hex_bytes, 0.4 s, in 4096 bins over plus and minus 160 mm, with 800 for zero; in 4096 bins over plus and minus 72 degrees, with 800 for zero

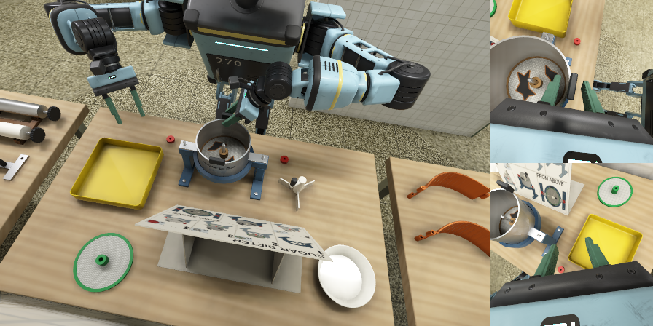R -287 556 479, 29 79 -53, -88 0 -48, 52. L -14 599 527, -60 79 9, 16 1 99, 40. Base. Camera 803, 5 85 52, 100 -6 0

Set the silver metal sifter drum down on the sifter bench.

8008008008008008008657F3800814800800800A26800800800
